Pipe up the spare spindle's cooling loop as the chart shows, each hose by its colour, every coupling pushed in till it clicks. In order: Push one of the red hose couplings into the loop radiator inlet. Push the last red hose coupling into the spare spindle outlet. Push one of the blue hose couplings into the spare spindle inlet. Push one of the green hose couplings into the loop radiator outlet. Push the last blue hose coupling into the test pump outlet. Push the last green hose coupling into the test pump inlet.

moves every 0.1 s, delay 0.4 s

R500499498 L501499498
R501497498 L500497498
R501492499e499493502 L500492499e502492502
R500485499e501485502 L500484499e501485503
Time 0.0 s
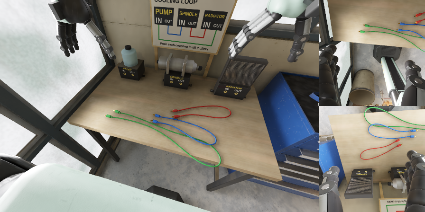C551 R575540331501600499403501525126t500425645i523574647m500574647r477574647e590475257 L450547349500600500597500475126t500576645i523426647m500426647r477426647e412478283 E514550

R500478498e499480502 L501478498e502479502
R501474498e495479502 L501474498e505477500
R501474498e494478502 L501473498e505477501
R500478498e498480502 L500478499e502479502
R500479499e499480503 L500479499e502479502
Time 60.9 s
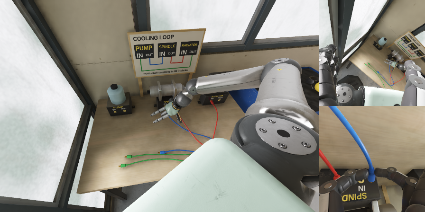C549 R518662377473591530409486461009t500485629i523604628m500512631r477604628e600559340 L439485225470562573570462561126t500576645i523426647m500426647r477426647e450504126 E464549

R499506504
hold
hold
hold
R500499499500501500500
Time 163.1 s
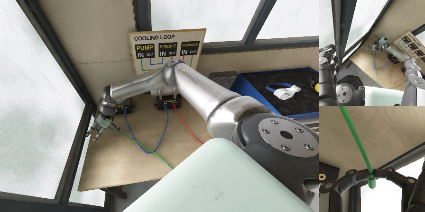C549 R426659354462591519438490422003t500488627i523597634m500508628r477604628e522565350 L439485225470562573570462561126t500576645i523426647m500426647r477426647e451504126 E464549

R504511515500520500500
R503511511500514500500
R501511509500508500500
R501512509
R501509506
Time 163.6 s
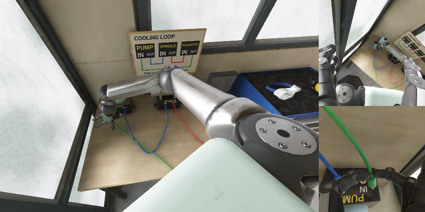C549 R432664367478591534406490466003t500488627i523597634m500508628r477604628e517570347 L439485225470562573570462561126t500576645i523426647m500426647r477426647e451504126 E464549

hold
hold
hold
hold
hold
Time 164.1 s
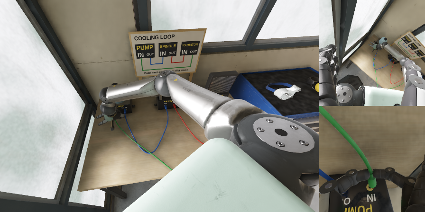C549 R432669371481592536404491473003t500488627i523597634m500508628r477604628e514573345 L439485225470562573570462561126t500576645i523426647m500426647r477426647e451504126 E464549

R500499500
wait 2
R501500499495504499500
R501501500491507498500
R501502500489508498500
R501502500489507498500
R501501500493504499500
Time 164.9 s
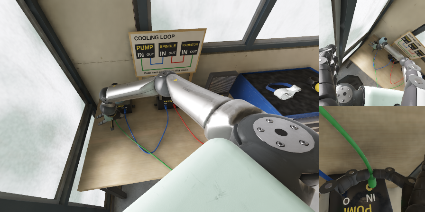C549 R431669371481592535404491474003t500488627i523597634m500508628r477604628e513573344 L439485225470562573570462561126t500576645i523426647m500426647r477426647e451504126 E464549

hold
hold
hold
hold
hold
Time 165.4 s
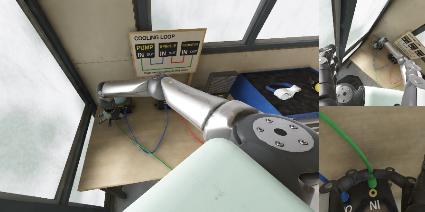C549 R431670371487597521401490486003t500488627i523597634m500508628r477604628e508574341 L439485225470562573570462561126t500576645i523426647m500426647r477426647e451504126 E464549

R501499501
R501498502498500500500
R501497504497500500500
R501497505497500499500
R501497505497500499500
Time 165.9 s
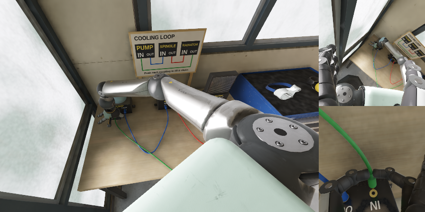C549 R431670371487597521401490486003t500488627i523597634m500508628r477604628e508574341 L439485225470562573570462561126t500576645i523426647m500426647r477426647e451504126 E464549

R501497504496500500500
R501497504
R501498505
R500499505
R500499505
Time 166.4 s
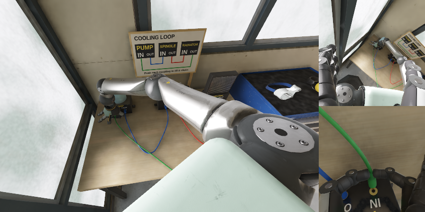C549 R431670374488598515401490486003t500488627i523597634m500508628r477604628e505573339 L439485225470562573570462561126t500576645i523426647m500426647r477426647e451504126 E464549

R500499505
R501499506
R501498507
R501498507
R501498508
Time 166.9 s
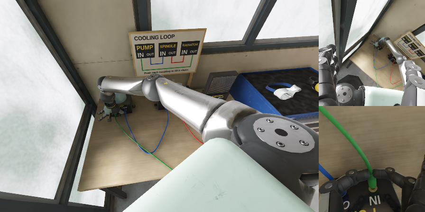C549 R431669376488598514401490486003t500488627i523597634m500508628r477604628e503573338 L439485225470562573570462561126t500576645i523426647m500426647r477426647e451504126 E464549

R501497510
R501497511
R501497512
R501497511i500504497
R501496513
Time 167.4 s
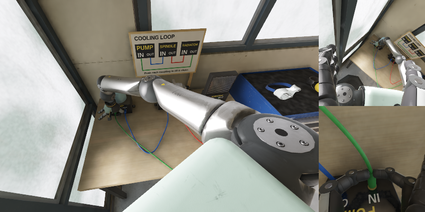C549 R430669379488598514401490486003t500488627i523597634m500508628r477604628e500573337 L439485225470562573570462561126t500576645i523426647m500426647r477426647e451504127 E464549

R501496514i500504497
R501501502500500500500
hold
R501501502
hold
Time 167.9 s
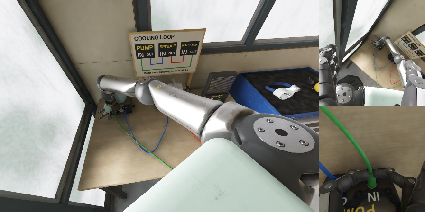C549 R430669380488598513401490486003t500487627i523600632m500508628r477604628e496573335 L439485225470561573570462560126t500576645i523426647m500426647r477426647e450504128 E464549

hold
hold
R501499500
R501500498
hold
